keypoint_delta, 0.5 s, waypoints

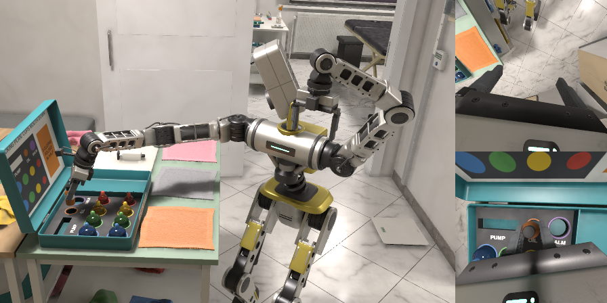R -514 853 1377, -41 91 -11, -26 0 97, 31. L 276 514 1236, 0 100 0, 82 0 -57, 110. Base. Camera 955, 2 43 90, 100 -5 0

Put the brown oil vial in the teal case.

R499510502499500503502501495 L500500500 B500500500
